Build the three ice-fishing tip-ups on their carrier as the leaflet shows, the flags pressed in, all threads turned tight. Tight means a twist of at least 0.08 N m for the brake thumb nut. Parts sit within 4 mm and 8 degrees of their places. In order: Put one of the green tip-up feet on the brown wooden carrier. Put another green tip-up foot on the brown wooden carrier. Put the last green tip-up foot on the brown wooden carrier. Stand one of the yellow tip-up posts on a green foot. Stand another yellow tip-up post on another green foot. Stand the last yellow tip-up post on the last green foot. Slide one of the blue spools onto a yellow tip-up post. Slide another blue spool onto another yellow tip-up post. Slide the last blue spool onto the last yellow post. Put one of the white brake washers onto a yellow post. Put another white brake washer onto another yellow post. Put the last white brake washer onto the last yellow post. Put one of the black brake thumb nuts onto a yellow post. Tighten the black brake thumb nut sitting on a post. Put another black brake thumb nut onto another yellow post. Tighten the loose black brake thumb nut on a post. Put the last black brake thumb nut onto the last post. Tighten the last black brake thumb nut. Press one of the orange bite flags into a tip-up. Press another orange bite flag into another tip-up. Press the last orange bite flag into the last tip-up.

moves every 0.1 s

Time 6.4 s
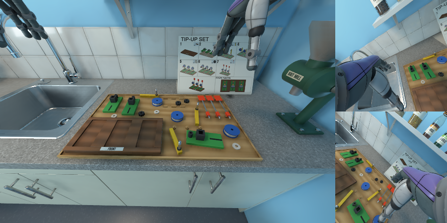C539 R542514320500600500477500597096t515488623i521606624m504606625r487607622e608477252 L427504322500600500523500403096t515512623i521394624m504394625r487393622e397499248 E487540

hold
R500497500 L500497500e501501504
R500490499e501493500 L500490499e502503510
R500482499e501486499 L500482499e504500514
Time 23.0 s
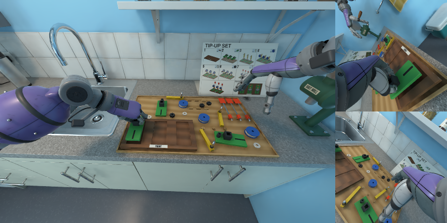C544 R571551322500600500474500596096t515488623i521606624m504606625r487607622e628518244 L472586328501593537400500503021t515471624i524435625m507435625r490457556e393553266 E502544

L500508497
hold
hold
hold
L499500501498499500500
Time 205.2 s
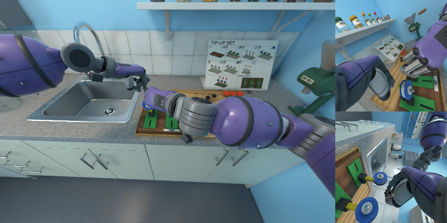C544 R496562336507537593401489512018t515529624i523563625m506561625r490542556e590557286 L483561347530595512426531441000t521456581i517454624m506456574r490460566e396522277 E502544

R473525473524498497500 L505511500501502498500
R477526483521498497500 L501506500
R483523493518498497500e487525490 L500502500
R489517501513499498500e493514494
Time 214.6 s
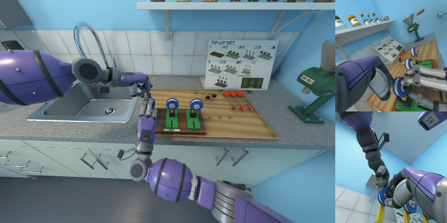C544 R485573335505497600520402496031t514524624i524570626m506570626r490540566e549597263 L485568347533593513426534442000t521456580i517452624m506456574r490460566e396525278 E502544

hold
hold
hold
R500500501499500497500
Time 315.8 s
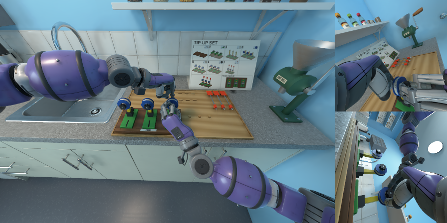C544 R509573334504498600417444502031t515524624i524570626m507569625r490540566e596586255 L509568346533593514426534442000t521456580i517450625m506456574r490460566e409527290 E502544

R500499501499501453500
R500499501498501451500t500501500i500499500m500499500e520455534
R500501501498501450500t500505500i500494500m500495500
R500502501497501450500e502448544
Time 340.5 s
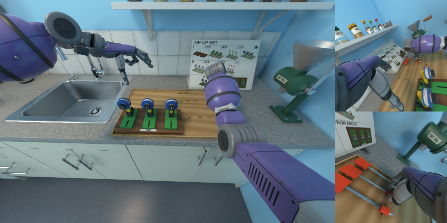C544 R581597366500600500600500497007t515536624i523558625m507558625r490540561e554566293 L476547357533593514426535442096t515512623i524395624m506394626r490460566e398523279 E502544

hold
Rr500501497
hold
hold
Rr500501498
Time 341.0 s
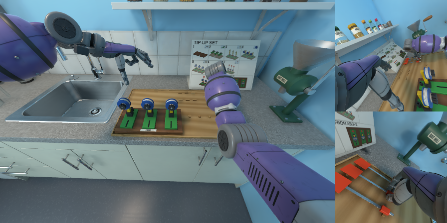C544 R581597366500600500600500497007t515536624i523558625m506558625r490541557e554566293 L476547357533593514426535442096t515512623i524395624m506394626r490460566e398523279 E502544

R499499500 L500499500499499500500t500492502i500503501m500502500
R499495500 L503494499496496498500t500486502i500508501m500508500
R498488499502499500500 L507487498492492496500t500484501i500511501m500511500
R496478497508496497500 L511478496487488494500t500488500i500511500m500511500
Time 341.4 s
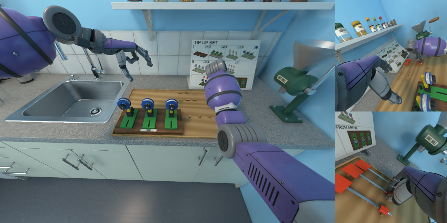C544 R580594366500600501600500498007t515536624i523558625m506558625r490542556e554566292 L478544356535593510431533436081t515499625i523403626m506402626r490460566e399522280 E502544

R493470494514492494500 L515471495483484492500t500490500i500510500m500512500
R486467491518490492500 L516469494482482491500t500488500i500510500m500512500
R480467489520489491500 L516469494481482490500t500486500i500510500m500512500
R475469486520489491500 L516470495481482490500t500489500i500510500m500512500
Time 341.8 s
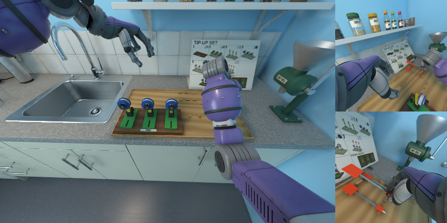C544 R573579363510595531598486512007t515536624i523558625m506557625r490542556e553578284 L486530353548587494457518412049t515482625i523418626m506419626r490460566e402514282 E502544

R472472485521489492500 L516470495481482491500t500491500i500511500m500512500e512476504
R470476484521490492500e501525475 L516471494482482491500t500491500i500512500m500513500e511476502
R469478482521490491500 L517473494482483491500t500490500i500513500m500513500e512478502
R468479482521490491500 L518483494483484492500t500498499i500503499m500502499
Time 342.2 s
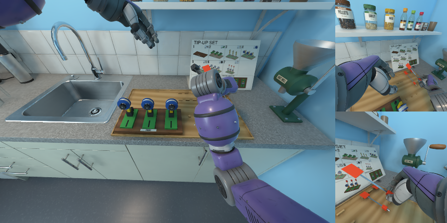C544 R561568357514579560593468520007t515536624i523558625m506557625r490542556e553589274 L493517350562578486482496402022t515471625i523433626m506435626r490460566e407504283 E502544

R468480482522490492500 L519492494486486493500t500493498i500505499m500504499r500500498
R467482481522491492500e513515477 L517501495489489494500t499500500i500502500m500501500r500501500
R466483480522491492500e521510482 L513505497492492496500t500497500i500504500m500504500r500500499
R467483481522491492500e525505489 L506504499496496498500t501495499i500504499m500504499r500500497
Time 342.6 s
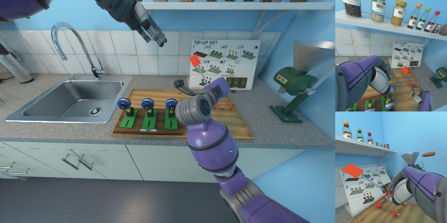C544 R546558349512553584585451519007t515536624i523558625m506557625r490542556e558596264 L500518349569571484496482402017t515469624i523436625m506437625r490460565e410500284 E502544

R468483481522492491500e524501493 Lt500501500i500501500m500501500r500500501
R468483481522493491500e517500494 L500500500t500498500i500502500m500501500r500500501
R470482482521493491500e510501494 Lt499502501i500500501m500499501r500500502
R478487487515495493500e506501497 Lt500498500i500501500m500501500
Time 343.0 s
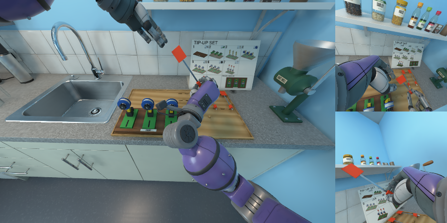C544 R533550341508523597576436510007t515536624i523558625m506557625r490542556e565596261 L500518349569570484496482402015t515468624i523438625m506438625r490460566e410500284 E502544

R486491492510497496500 Lt500501500i500499500m500499500
R493495496506498498500 Lt500501500
hold
hold
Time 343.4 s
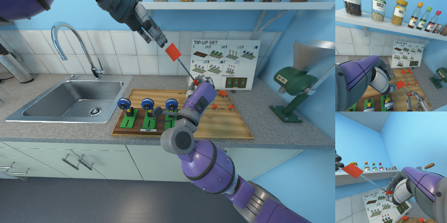C544 R530548340506516599574433507007t515536624i523558625m506557625r490542556e566596261 L500518349569570484496482402016t515468624i523437625m506437625r490460566e410500284 E502544

Lm500501500
L501500500i500501500
Rt501517494r500501500 L506500500499501502500
L512502500499501504500
L516509499
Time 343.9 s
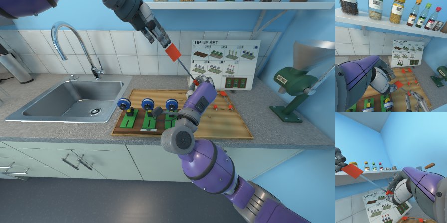C544 R530548340506516598574433507007t515536624i523558625m506557625r490543556e566596260 L503518349567572483496481402015t515468624i523438625m506438625r490460566e413499285 E502544

L517516497t500498500i500502500m500502500
L514515497500500501500t500496500i500505500m500505500
L509510497
L505506498t500496500i500505500m500505500
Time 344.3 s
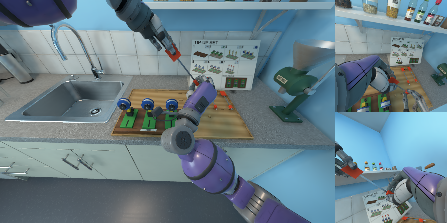C544 R530548340506516598574433507007t515536624i523557625m506557625r490543556e566596260 L509524347566573483496481402007t515465624i524443625m506443625r490460566e415500287 E502544

Lt500496500i500505500m500505500
Li500505500m500505500
Lt500496500i500505500m500505500
Lt500499500i500502500m500501500
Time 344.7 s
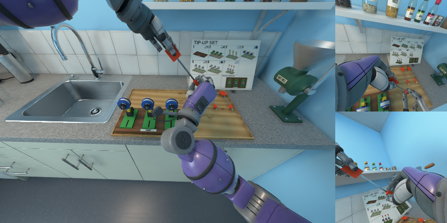C544 R530548340506516598574433507007t515536624i523557625m506558625r490543556e566596261 L509524347566573483496481402000t515462625i524448626m506448626r490460566e415500287 E502544

Lt502484494i498508497m499507496r500500499
Lt504467483i496515492m498514491r500500497
Lt507458473i494521488m498520486
Rt500513496i499493498m500493497 Lr500500497
Rt500504499i500497499m500498499 Lt506459474i493522489m496520487r500500497
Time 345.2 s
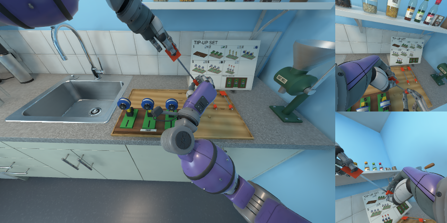C544 R530548340506516598574433507007t515535624i523557625m506558625r490543556e566596261 L509524347566573483496481402000t516459623i524449625m507448624r490460563e415500287 E502544

Rt500499500i500501500m500501500 Li493522488m497521487
Rt500499500i500502500m500501500 Lr500499497
Rt500499500i500502500m500502500
Rt500498500i500502500m500502500 Lr500499497
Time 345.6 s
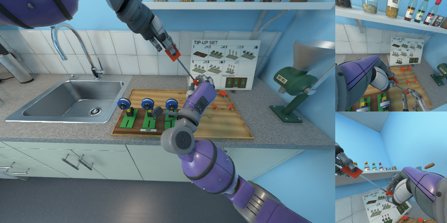C544 R530548340506516598574433507011t515533624i523560625m506559625r490543556e566596261 L509524347566573483496481402000t515459623i524449625m506449625r490459559e415500287 E502544

Rt500495500i500505500m500506500r500499502
Rr500499505
R500500499r500497506 Lr500499499
R500499494i500502500r500498506
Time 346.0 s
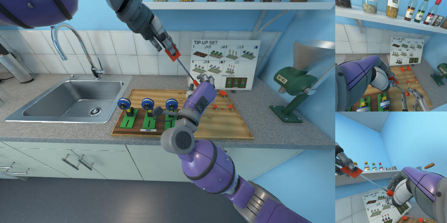C544 R530548340506516598574433507021t515529624i523564625m506565625r490541560e566596260 L509524347566573483496481402000t515459623i524449625m506449625r490458557e415500287 E502544

R500499489r500499505
R502500484
R506503482499500499500r500500502 L499501501
R513508487495498497500 L494503503501500504500
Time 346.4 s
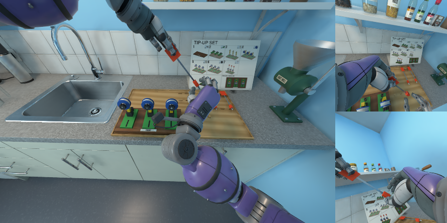C544 R531548334506517598574433507022t515529624i523565625m506565625r490540565e568598257 L509524347566573483496481402000t515459623i524449625m506449625r490458556e415500287 E502544

R519512495491496495500e530498488 L486506505503500509500
R523514501486492492500 L477507508506501515500
R524515505482489489500 L471508510507501518500e499490494
R522513508481487488500 L471510509507501519500
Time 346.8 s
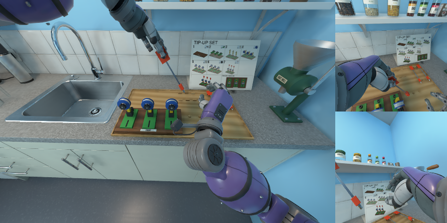C544 R540555333498536593564428528022t515528624i523565625m506565625r490540566e583595252 L499528351551585488498487401000t515459623i524449625m506449625r490458556e415497286 E502544

R519511509482486489500 L474514507507501519500
R517509510483485490500e546468498 L478522506507501519500
R516508510483484490500 L481528505508501520500
R515506512482483489500 L486534502508501521500
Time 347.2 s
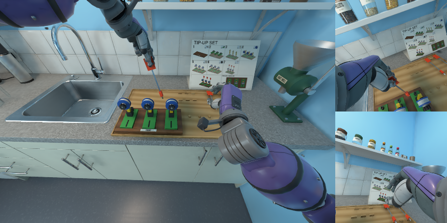C544 R546559336488556582545430555022t515528624i523565625m506565625r490540566e603582250 L489535354528596496499497400000t515459623i524449625m506449625r490458556e415496285 E502544

R513505513482483489500 L491535501508501520500
R511502514483483489500 L496529501506501516500
R510501515483482489500 L499520500504500510500e510497505
R508499516484482490500 L500509500502500505500
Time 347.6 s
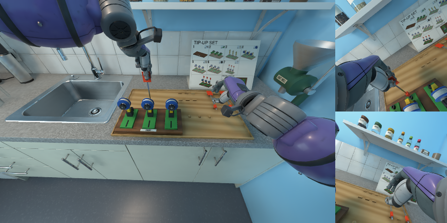C544 R552562342481580558513444582022t515528624i523565625m506565625r490540566e616565252 L484550354501600507497507400000t515459623i524449625m506449625r490458556e418496287 E502544

R507498516484483490500
R506498516484482489500
R506498516484482489500
R506499515485482489500
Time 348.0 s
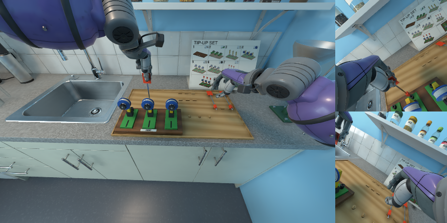C544 R555562348484593533483465592022t515528624i523565625m506565625r490540566e617553260 L484550355499600507497507400000t515459623i524449625m506449625r490458556e419495287 E502544

R505500514485482489500
R504500513485482489500
R504500512486482489500
R503500509489484490500
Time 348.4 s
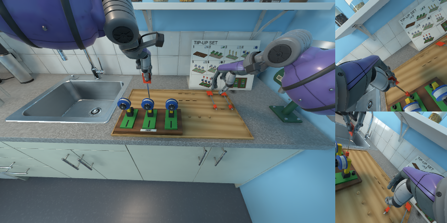C544 R558562353494599508455490589022t515528624i523565625m506565625r490540566e611547272 L484550355500600507497507400000t515459623i524449625m506449625r490458556e419495287 E502544

R502500506492489493500
R501500503495494496500
hold
hold
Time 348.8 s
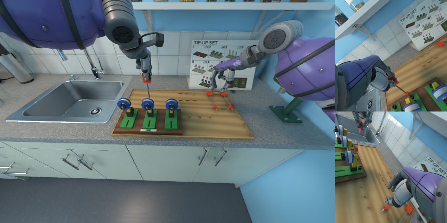C544 R559562354500600500445500583022t515528624i523565625m506565625r490540566e607545277 L484550355500600507497507400000t515459623i524449625m506449625r490458556e419495287 E502544

L501501499499500500500
L503502499
L502502500499499500500
L501502500
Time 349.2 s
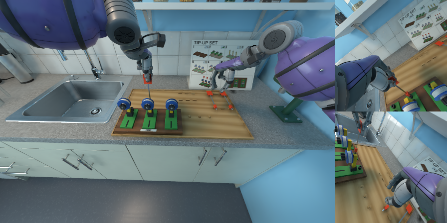C544 R559562354500600500445500584022t515528624i523565625m506565625r490540566e607545277 L485551354500600506498506400000t515459623i524449625m506449625r490458556e420495288 E502544

hold
hold
hold
L500499501499501499500
L500499501498501499500
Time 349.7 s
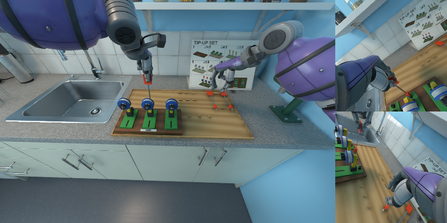C544 R559562354500600500445500584022t515528624i523565625m506565625r490540566e607545277 L485551354500600505497505400000t515459623i524449625m506449625r490458556e420496288 E502544

L499500501498501499500
L500501500
hold
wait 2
L499501501
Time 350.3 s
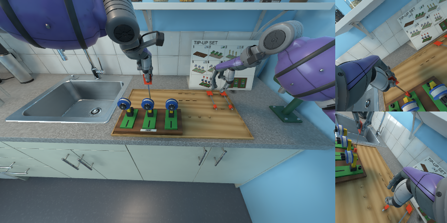C544 R559562354500600500445500584022t515528624i523565625m506565625r490540566e607545277 L485551354501600504497504400000t515459623i524449625m506449625r490458556e419496288 E502544

L499501502
L499501502
L499502501
L499504501
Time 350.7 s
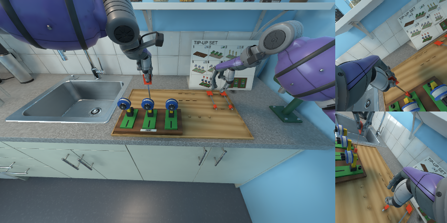C544 R559562354500600500445500584022t515528624i523565625m506565625r490540566e607545277 L485552355501600504497504400000t515459623i524449625m506449625r490458556e419497288 E502544

L500505500
L500505500
L500505500
L500505500
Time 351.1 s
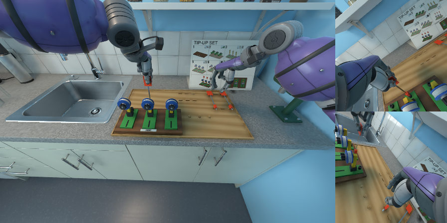C544 R559562354500600500445500584022t515528624i523565625m506565625r490540566e607545277 L485554355501600504497504400000t515459623i524449625m506449625r490458556e419498289 E502544

L500505500
L500504500
L500503500
L500503500
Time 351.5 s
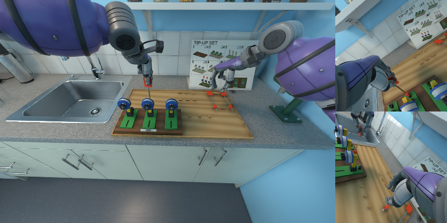C544 R559562354500600500445500584022t515528624i523565625m506565625r490540566e607545277 L485555355501600504497504400000t515459623i524449625m506449625r490458556e419498289 E502544

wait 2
L499504500
L499506500
L500508500
L500509499
L499511499
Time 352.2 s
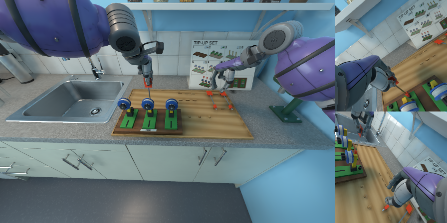C544 R559562354500600500445500584022t515528624i523565625m506565625r490540566e607545278 L485556356501600504497505400000t515459623i524449625m506449625r490458556e419499290 E502544

L499512500
L499514500
L499516501
L499518500
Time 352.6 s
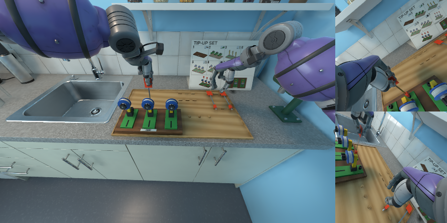C544 R559562354500600500445500584022t515528624i523565625m506565625r490540566e607545278 L485556356502600505497505400000t515459623i524449625m506449624r490458556e419499290 E502544

L499519500
R500501502 L499501502499500500500
L499501502
hold
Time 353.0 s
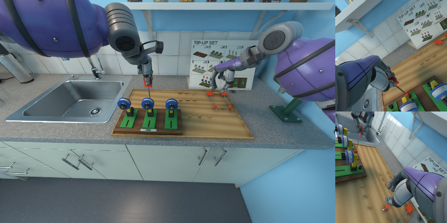C544 R559562354500600500445500584022t515528624i523565625m506565625r490540566e607545277 L485555356502600505497505400000t515459623i524449625m506449625r490458556e419499289 E502544

hold
hold
hold
hold
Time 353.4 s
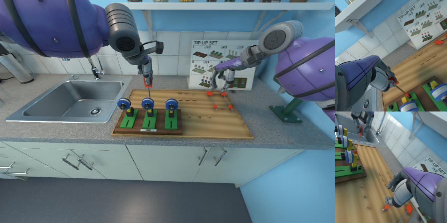C544 R559562354500600500445500584022t515528624i523565625m506565625r490540566e607545277 L485556356502600505497505400000t515459623i524449625m506449625r490458556e419499289 E502544

L499500499498500501500
L499498499
hold
hold
hold
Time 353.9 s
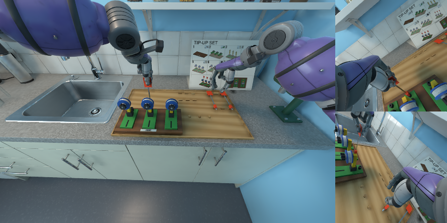C544 R559562354500600500445500584022t515528624i523565625m506565625r490540566e607545277 L485555355501600503497503400000t515459623i524449625m506449625r490458556e419499289 E502544

L500500499501500500500
L500501499502500499500
hold
L500500500
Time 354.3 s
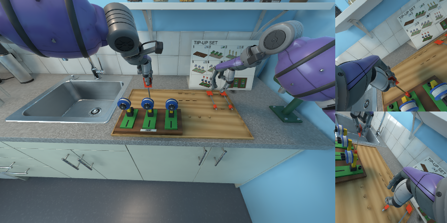C544 R559562354500600500445500584022t515528624i523565625m506565625r490540566e607545277 L485555355502600505497505400000t515459623i524449625m506449625r490458556e418499289 E502544

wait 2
Lt503477490i497511495m499511494
Lt500499500i500501500m500501500
Lt500501500i500499500m499499500
Lt500501500i499499500m499498500
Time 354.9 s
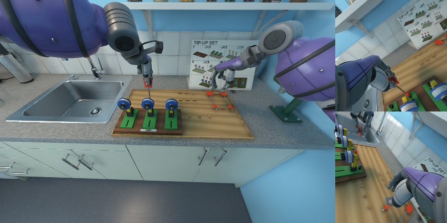C544 R559562354500600500445500584022t515528624i523565625m506565625r490540566e607545277 L485555355502600505497505400000t515462624i524448626m507447626r490458556e418499289 E502544

Lt500501499i500498499m500498499
Lt500501499i500497499m500498499
Lt500507500i500491500m500492500r500501503
R500501501500501500500 L500499500t500509501r500501505
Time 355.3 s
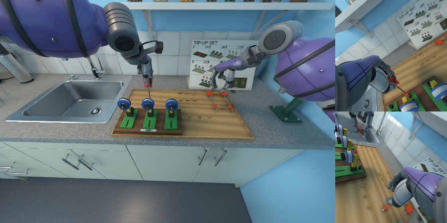C544 R559562354500600500445500584022t515528624i523565625m506565625r490540566e607545277 L485555355502600505497505400006t515465624i524444625m507444625r490458557e418499289 E502544

R502502502500505500500 L500493500m500494501r500501505
R504505503500511500500 L499486500t500501500r500501505
R506508505500519500500 L497480501t500498500r500501504
R507510507500524500500 L494479501r500501503
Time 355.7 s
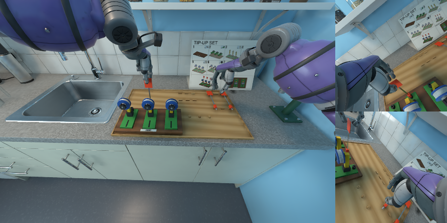C544 R560564356500600500460500591022t515528624i523565625m506565625r490540566e608545277 L484550355502600505497505400017t515470624i524438625m507438625r490460564e418497288 E502544

R507511508500526500500 L487485503r500500502e494494493
R506512508500527500500 L481493505
R505512508500526500500 L482500504
R506512507500526499500 L488504503
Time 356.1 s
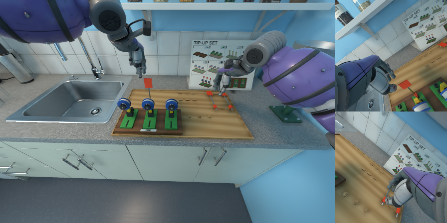C544 R563569359500600499498501600022t515528624i523565625m506565625r490540566e606548278 L478546357502600505497505400016t515469624i524438625m507438625r490460566e414497285 E502544

R506512507500526499500 L495503502
R506512506500526500500 L499501500
R506512506501527500500
R505511507501527500500
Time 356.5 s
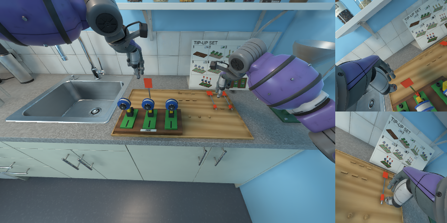C544 R566574362500600500537500593022t515528624i523565625m506565625r490540566e601550282 L476547357502600505497505400016t515469624i524438625m507438625r490460566e413498285 E502544

R505512507500526500500e484501512
R505512506500526500500
R505512505500527499500
R504512505500526499500
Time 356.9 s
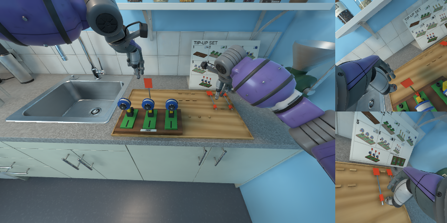C544 R568579364500600500570500571022t515528624i523565625m506565625r490540566e593551287 L476547357502600505497505400016t515469624i524438625m507438625r490460566e413498285 E502544

R504512504500526500500
R503513503500526500500
R502513503500526500500
R502513503500527499500
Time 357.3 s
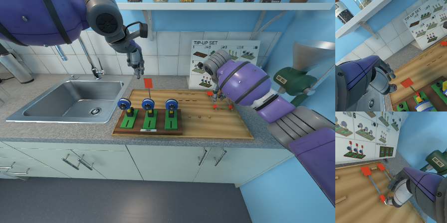C544 R569585366499600500592501539022t515528624i523565625m506565625r490540566e583553292 L476547357502600505497505400016t515469624i524438625m507438625r490460566e413498285 E502544

R501513501500526499500
R500513500500525500500
R501511500500521500500
R501507501500515500500
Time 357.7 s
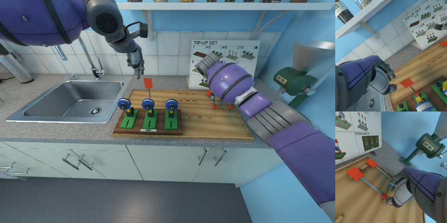C544 R570590366500600500600500504022t515528624i523565625m506565625r490540566e572552296 L476547357502600505497505400016t515469624i524438625m507438625r490460566e413498285 E502544

R500503501500507500500
hold
hold
R500508500500500499500
